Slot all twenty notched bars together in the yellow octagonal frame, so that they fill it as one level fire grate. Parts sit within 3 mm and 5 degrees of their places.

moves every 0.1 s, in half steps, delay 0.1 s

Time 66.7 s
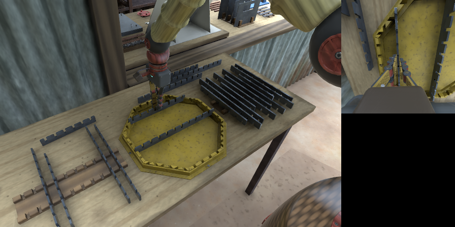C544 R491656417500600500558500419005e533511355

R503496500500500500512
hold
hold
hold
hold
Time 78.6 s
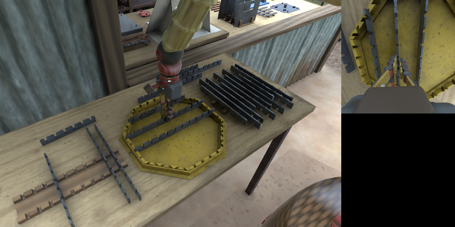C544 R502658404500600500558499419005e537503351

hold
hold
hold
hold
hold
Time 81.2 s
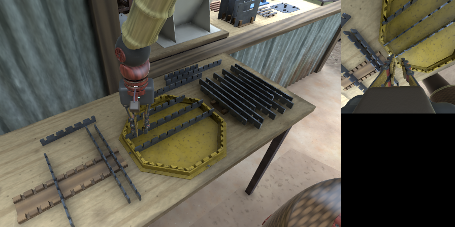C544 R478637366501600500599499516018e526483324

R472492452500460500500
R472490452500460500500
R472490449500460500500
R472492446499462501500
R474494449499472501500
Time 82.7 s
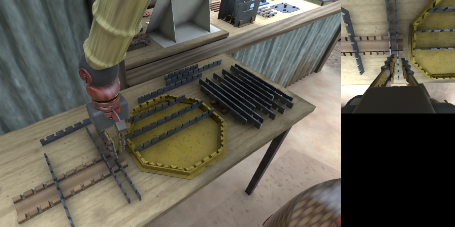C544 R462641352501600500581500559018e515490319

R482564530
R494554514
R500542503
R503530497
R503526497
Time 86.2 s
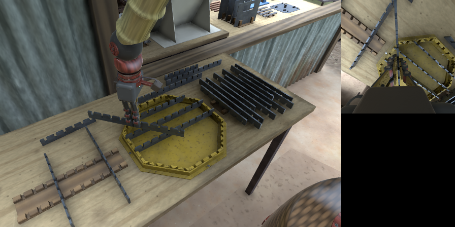C544 R475639381500600500516500599005e526490333

R531494537500462500500
R531492537501462501500
R531492540501462501500
R531494540500462500500
R531494540501462499500
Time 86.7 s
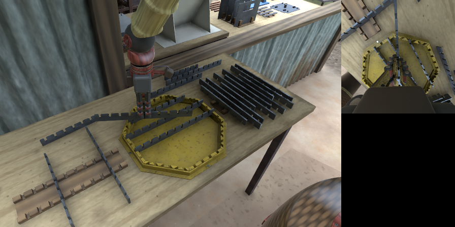C544 R482639391499600500481500598005e531491338

R531496537501462499500
R531496537500462500500
R534498539500464500500
R538504547501466501500
R543522551501476501500
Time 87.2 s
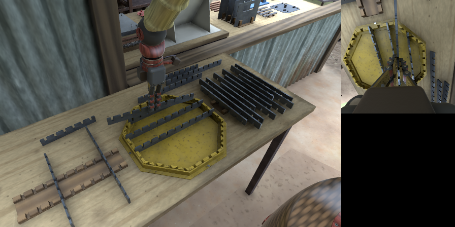C544 R490640401500600500449500586005e535494344

R541538552500488500500
R528546534
R513540516
R503520500
hold
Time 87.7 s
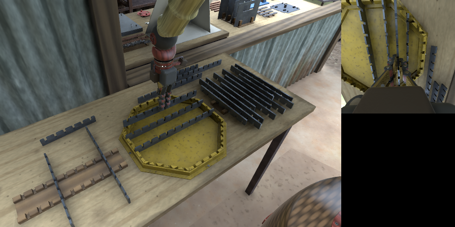C544 R496651411500600499442501581005e537503351

hold
hold
R501502499
R501510499501500501500
R500514497
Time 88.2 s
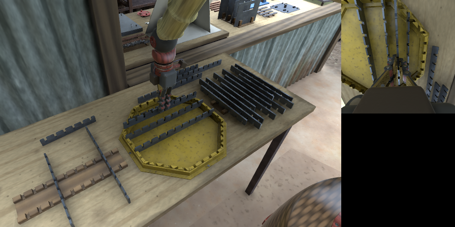C544 R496652410500600499442500581005e536504351

R501510499
R500504503
R500498506
R507496499
R516496493
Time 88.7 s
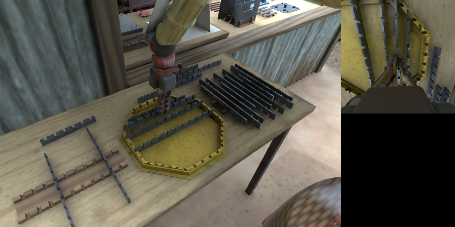C544 R496655410500600500442500581005e536506352

R513498496
R506500500
R501506499
R500510497499500499500
hold
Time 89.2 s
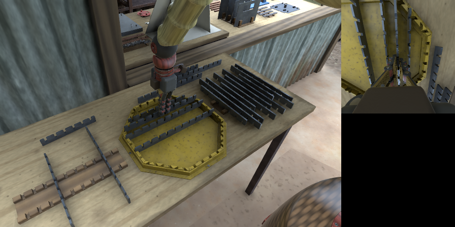C544 R496656410499600500442500581005e536507352

R501498499
hold
hold
hold
R501496499500500500512
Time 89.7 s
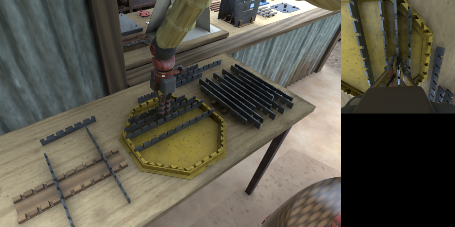C544 R496657410500600500442500581005e535507352

hold
hold
hold
hold
R504498499
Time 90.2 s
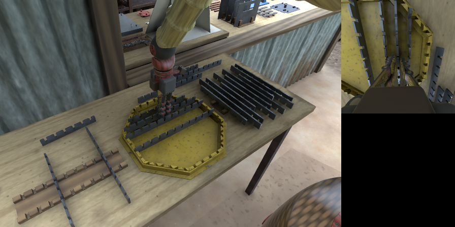C544 R496657410500600500442500581018e535507352

hold
hold
hold
R503474497
R501452496
R489428483501506501500
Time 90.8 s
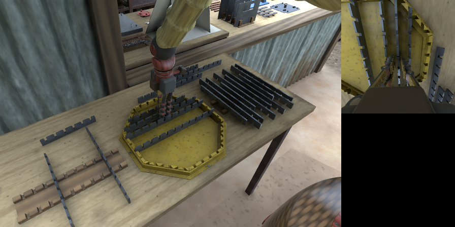C544 R496655410500600500442500581018e536504351

R474424463500512500500
R456436448500524500500
R449458438499532499500
R443478432497538500500
R443484435499540501500
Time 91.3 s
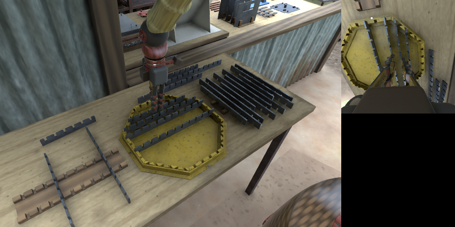C544 R487641399500600501458499591018e532494340

R446490432499540501500
R446490432500538500500
R446490432500538500500
R446492432499540501500
R446494432499540501500
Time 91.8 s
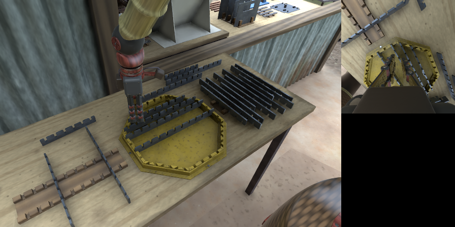C544 R472639382501600501492499600018e524491330

R445494434499538501500
R443492432499538501500
R443492432499540501500
R445492434499540501500
R445492434499538501500
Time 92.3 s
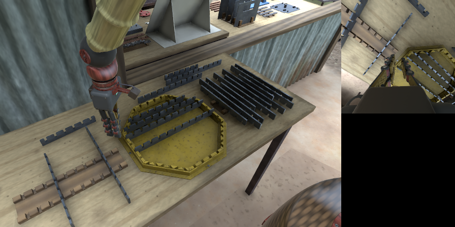C544 R457638365501600501527499596018e515492321

R445492434499538501500
R446492432499540501500
R446492432499540501500
R445492434499538501500
R445492434500538500500
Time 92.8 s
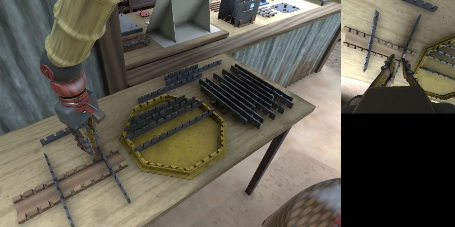C544 R442637347501600500558499581018e508493311

R446492432500538500500
R443492429499536501500
R445492431499530501500
R453492442499520501500
R467494459
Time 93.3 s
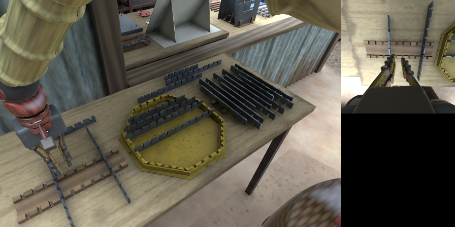C544 R427636330502600500580498560018e501497301

R484496479
Re487506501
hold
R506496500
R504500499
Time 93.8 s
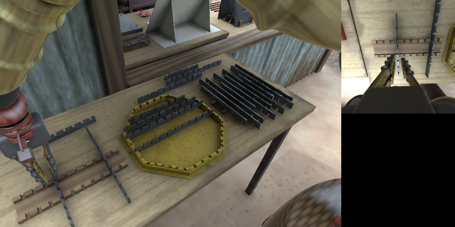C544 R423636326501600500581499559018e500498300

R499516507
R493538513
R489564520
R489578520501502501500
R496572513
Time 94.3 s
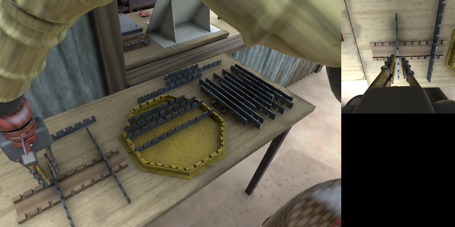C544 R421646329502600500581499559018e495508303

R500554503
R501538499
R503530497
R504518499
hold
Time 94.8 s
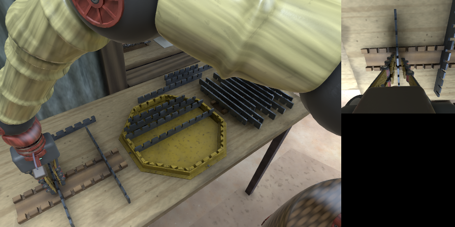C544 R421659330501600500581499558018e492516304

hold
R503496500500500500482
hold
hold
hold
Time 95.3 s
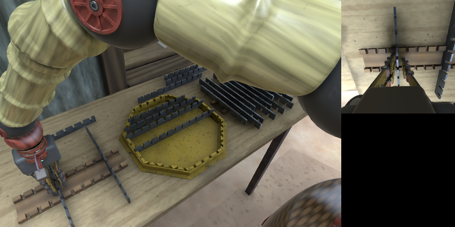C544 R421659331501600500581499558018e492516304

hold
hold
hold
hold
hold
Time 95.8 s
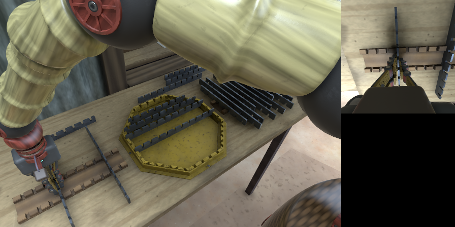C544 R420659330501600500581499558006e492516304

hold
hold
hold
R506476500
R506452500500498500500
R514420503
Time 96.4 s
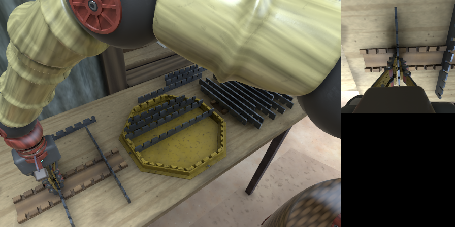C544 R420658330501600500581499558006e493513304

R527406507500494500500
R551416517500484500500
R574442525500472500500
R586468529500464500500
R585482531500462500500
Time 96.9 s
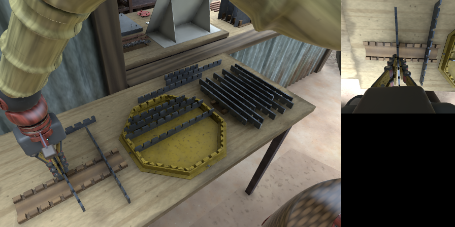C544 R432641334500600500572500570005e504496306

R584492529501460499500
R582492528501460499500
R585494528501460499500
R585494528500460500500
R585494528500460500500
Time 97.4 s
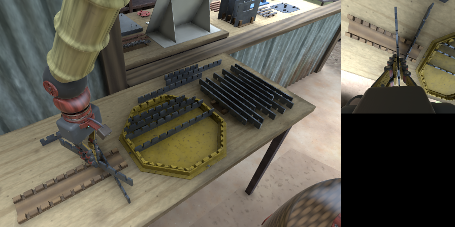C544 R453640342499600501543500590005e514487311

R584494529501462499500
R585494528500462497500
R585496528500460497500
R584494529500460500500
R585496528500460500500
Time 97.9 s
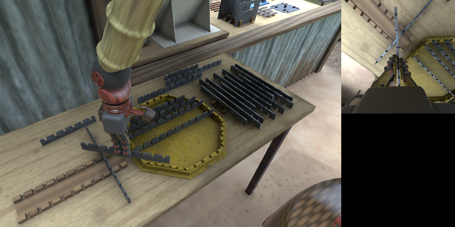C544 R474640350499600500508500600005e524482317

R585494528501460499500
R584494529501460499500
R585496528501460499500
R584494529500460500500
R585494528500460500500
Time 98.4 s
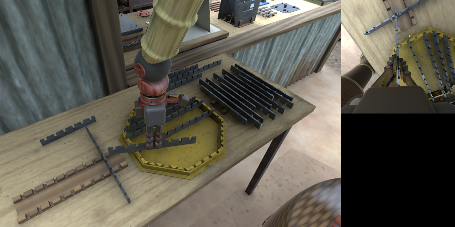C544 R495640358499600500472500596005e535478323

R585496528500460500500
R592500529501462499500
R595506532501468499500
R592522532501480499500
R581542527500492497500
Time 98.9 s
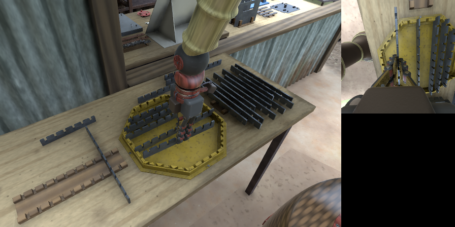C544 R517641366498600499443500582005e547477331

R551548517
R520542506
R503524500
R500506497
hold
